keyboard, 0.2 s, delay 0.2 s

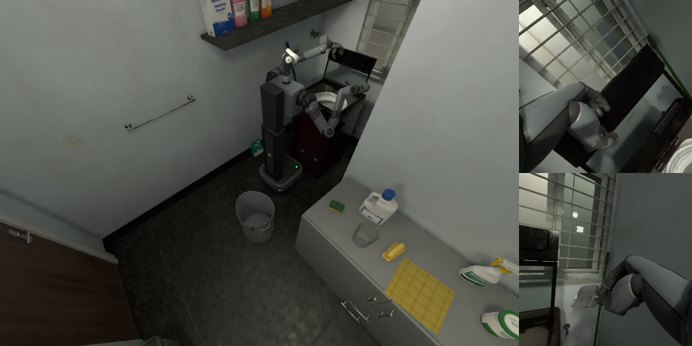R 797 967 1564, 43 69 59, 86 -51 -4, 0, tips 17 37 123, 23 46 121, 6 57 124, -14 42 56. L 651 848 1949, 33 93 16, -88 37 -30, 44, tips 17 -17 124, 26 -77 125, 6 -77 125, -15 -77 121. Base. Camera 1301, -6 79 60, 100 8 0

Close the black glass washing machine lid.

L> d14 r18 w33 e3 l4 z26 thumb 0 11 0 index 1 -11 0 middle 0 -11 0 ring -1 -11 0
